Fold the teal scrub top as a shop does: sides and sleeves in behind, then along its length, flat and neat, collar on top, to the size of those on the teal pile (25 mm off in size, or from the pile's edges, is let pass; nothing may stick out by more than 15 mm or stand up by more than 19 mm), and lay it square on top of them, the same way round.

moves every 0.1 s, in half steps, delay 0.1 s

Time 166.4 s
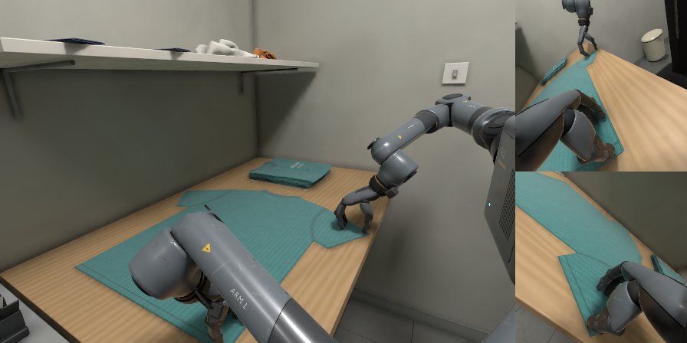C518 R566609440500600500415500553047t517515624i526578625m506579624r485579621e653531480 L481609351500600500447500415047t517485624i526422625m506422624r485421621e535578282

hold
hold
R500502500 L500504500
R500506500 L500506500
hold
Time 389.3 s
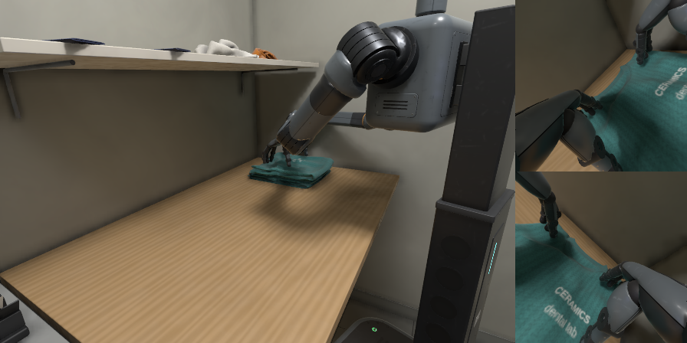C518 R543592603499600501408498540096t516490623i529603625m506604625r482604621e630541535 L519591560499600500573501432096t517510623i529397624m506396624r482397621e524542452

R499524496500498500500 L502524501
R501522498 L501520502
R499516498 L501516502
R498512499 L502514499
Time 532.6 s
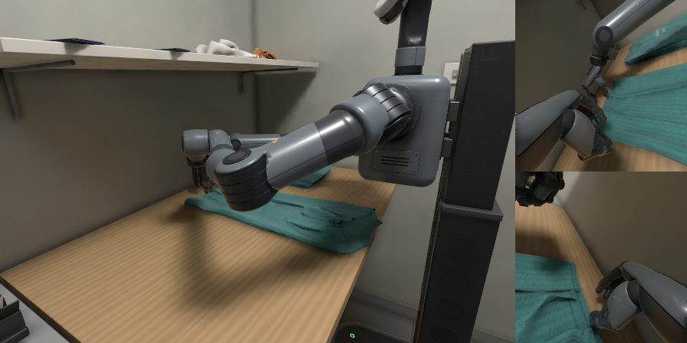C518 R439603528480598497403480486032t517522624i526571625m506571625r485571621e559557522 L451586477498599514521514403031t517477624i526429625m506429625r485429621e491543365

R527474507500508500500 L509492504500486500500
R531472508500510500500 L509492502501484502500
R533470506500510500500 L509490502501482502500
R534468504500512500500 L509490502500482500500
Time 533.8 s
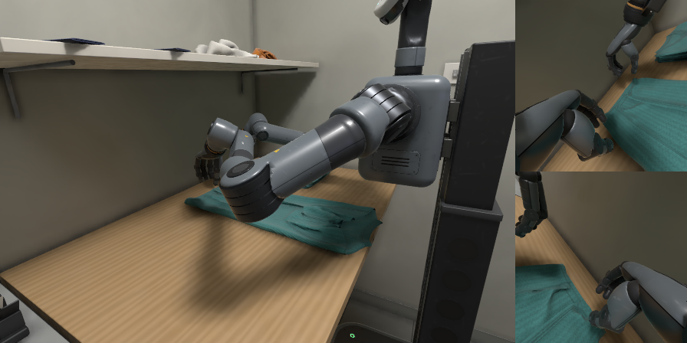C518 R462584530480598503403479515032t517523624i526571625m506571625r485571621e581568532 L456580479491599513558516420031t517477624i526429625m506429625r485429621e494548364

R546476492499518498500 L512490505501482502500
R544478493499518498500 L509490504500482500500
R543480491499518498500 L509490504498482501500
R543482491499518498500 L509490504498482501500
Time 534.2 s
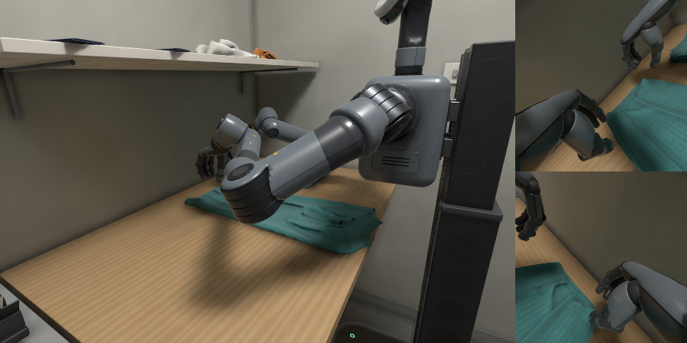C518 R472579529481598505406480528032t517523624i526571625m506571625r485571621e587571532 L458577480489599512569516429031t517477624i526429625m506429625r485429621e494550367

R543484489499518496500 L509490502501484502500
R543486489499518496500 L509490502501484502500
R538486488501516498500 L507492502500484500500
R536490487501516498500 L507494502500486500500
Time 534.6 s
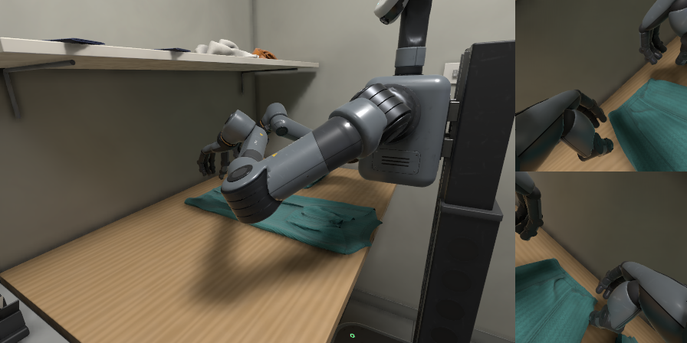C518 R481576526483598507411481541032t517523624i526571625m506571625r485571621e590574531 L460575480487599511577517439031t517477624i526429625m506429625r485429621e493552370

R532492488499514496500 L507494502500490500500
R528494489499512496500 L507494502500492500500
R517496494499508498500 L502496501501494502500
hold
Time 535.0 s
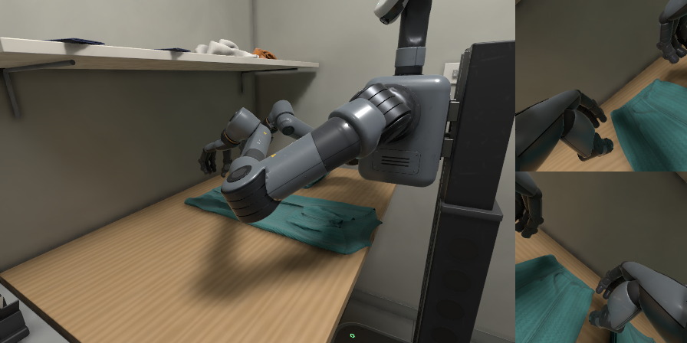C518 R488574524485598509415483549032t517523624i526571625m506571625r485571621e592575530 L461574480486599510582517445031t517477624i526429625m506429625r485429621e493553373

hold
hold
hold
B499500500
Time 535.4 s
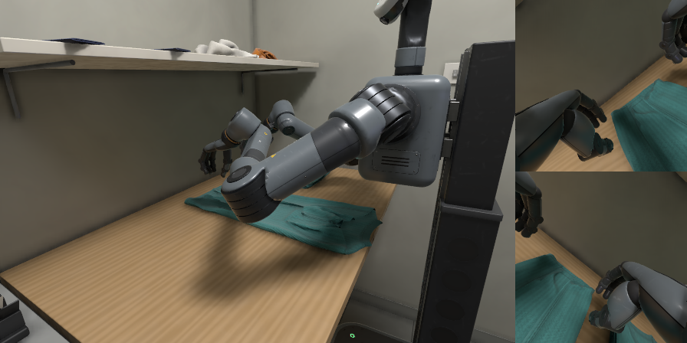C518 R488574524485599509415483550032t517523624i526571625m506571625r485571621e592576530 L461574481485598510582518445031t517477624i526429625m506429625r485429621e493553373

B492500500
B479500500
L505496497500500500500 B465500500
B453500500
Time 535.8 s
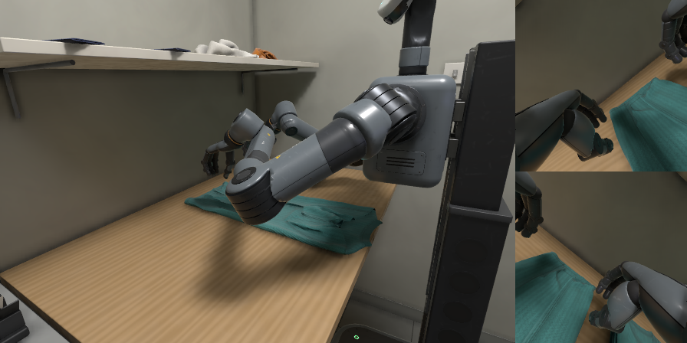C518 R492575522486599508415484550032t517523624i526571625m506571625r485571621e596576528 L465575478486599509582517445031t517477624i526429625m506429625r485429621e496553371

B445500500
B441500500
B441500500
B446500500
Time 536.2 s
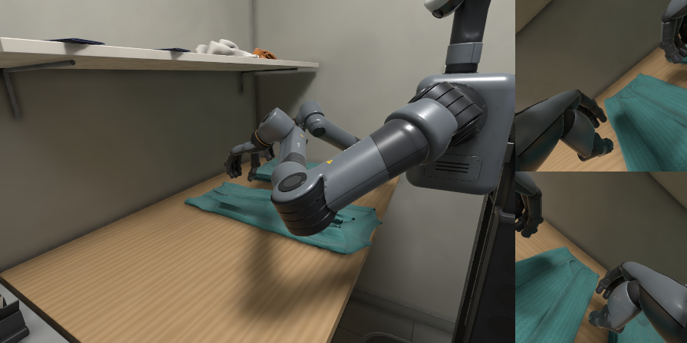C518 R514574509485599509415483550032t517523624i526571625m506571625r485571621e615576516 L487574466486598510582517445031t517477624i526429625m506429625r485429621e516553360

B455500500
B466500500
B480500500
hold
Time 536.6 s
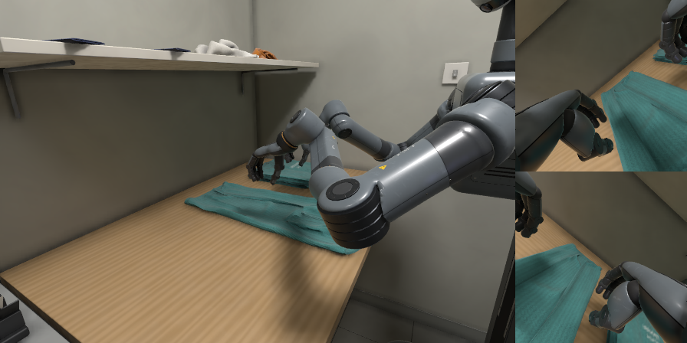C518 R530573500485598509415482550032t517523624i526571625m506571625r485571621e633576506 L503573456485598510582518445031t517477624i526429625m506429625r485429621e533553350

hold
hold
hold
hold
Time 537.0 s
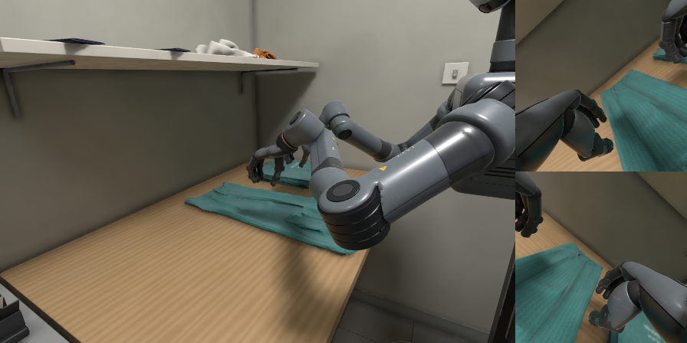C518 R529574500486599509415483550032t517523624i526571625m506571625r485571621e634576505 L502574456486599510582517445031t517477624i526429625m506429625r485429621e534553349

hold
hold
hold
hold
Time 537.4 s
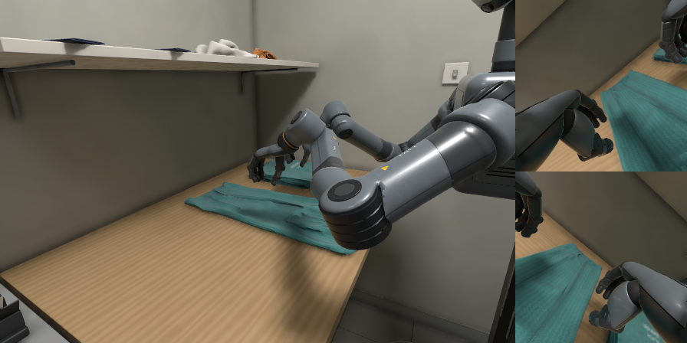C518 R530574500485599509415483550032t517523624i526571625m506571625r485571621e634576505 L503574456486598510582517445031t517477624i526429625m506429625r485429621e534553349

hold
R502496499 L502496499
R500488500e500488500 L500488500e500488500
R500474500e500472500 L500474500e500474500
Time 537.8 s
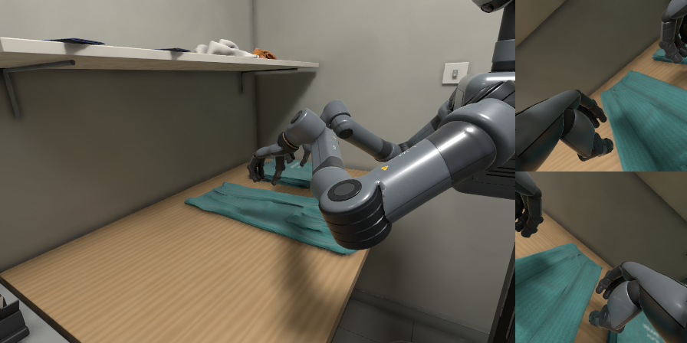C518 R530574500485599509415483550032t517523624i526571625m506571625r485571621e634576505 L503574456486598510582517445031t517477624i526429625m506429625r485429621e534553349

R500460500e500462500 L500460500e500460500
R502450499e496456501 L502450499e498456501
R500448500e494456502 L500448500e498456501
R500454500e496458501 L500454500e498458501
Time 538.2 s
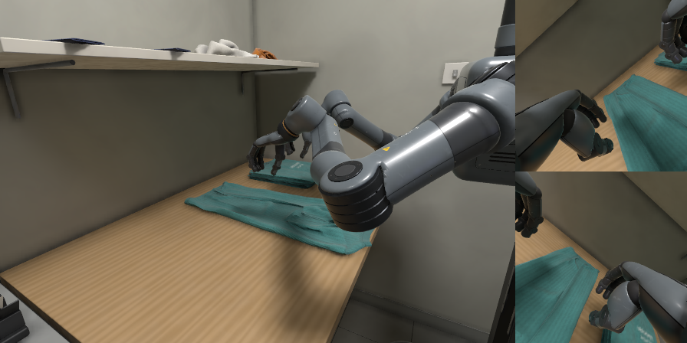C518 R530564500485599509415483550032t517523624i526571625m506571625r485571621e633568506 L503564456486598510582517445031t517477624i526429625m506429625r485429621e534546349

R500462500e500462500 L500462500e500462500
R500462500e502462499 L500464500e502462499
R500462500e502460499 L500462500e502460499
R500458500e500458500 L500458500e500458500
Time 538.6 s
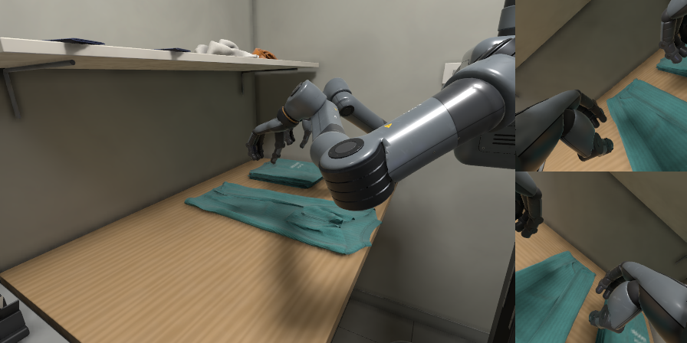C518 R530555500485599509415483550032t517523624i526571625m506571625r485571621e633559506 L503555456486598510582517445031t517477624i526429625m506429625r485429621e534537349

R500458500e500458500 L500458500e500458500
R500458500e500458500 L500458500e500458500
R500460500e500458500 L500458500e500458500
R500464500e502460499 L500462500e501460498
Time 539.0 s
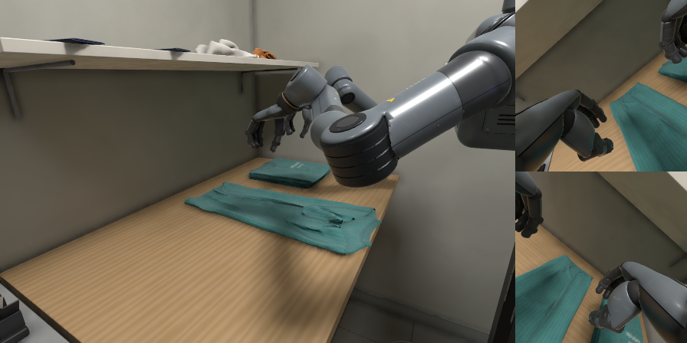C518 R530546500485599509415483550032t517523624i526571625m506571625r485571621e633550506 L503546456486598510582517445031t517477624i526429625m506429625r485429621e534528349

R502472499e508464498 L499472498e503464497
R502486499e506480498 Le503480497
L502498499
hold
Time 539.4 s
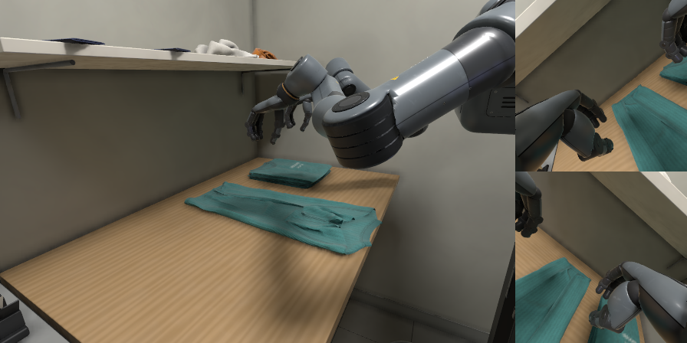C518 R530542500485599509415483550032t517523624i526571625m506571625r485571621e634543505 L503542456486598510582517445031t517477624i526429625m506429625r485429621e534521349

R498498501
hold
hold
R507504496 L507502496
